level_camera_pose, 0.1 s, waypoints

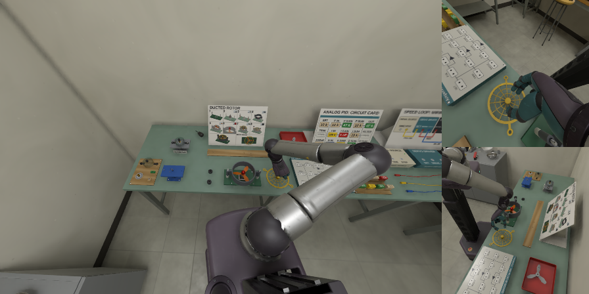R 365 785 437, 24 89 37, 40 26 -88, 38, tips 15 20 124, 24 73 126, 6 74 126, -10 41 66, -22 39 60. Base. Head -10 52. Camera 901, 0 79 62, 100 0 0
R591696359524589537540526412038t500500500i500500500m500500500r500500500l500500500 B500500500 E500500

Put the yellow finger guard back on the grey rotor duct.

R594706360529584546576509436038 E503496
